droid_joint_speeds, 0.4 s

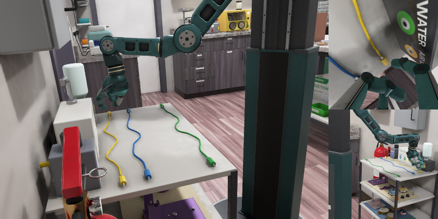R joints 49 34 62 7 -103 42, 397 -417 38, 0 -50 -87, 0 -87 50, 40, tips 0 30 106, 24 14 152, -24 14 152. Torso joints 752. Base. Camera 897 447 350, -63 -70 -33, -73 68 -7

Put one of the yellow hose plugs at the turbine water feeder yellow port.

[0.00, 0.00, -0.04, -0.01, 0.03, -0.03, 0.73, 0.000, 0.000, 0.000, 0.000, 0.000, 0.000, 0.000, 0.000, 0.000, 0.000, 0.000, 0.000, 0.000]
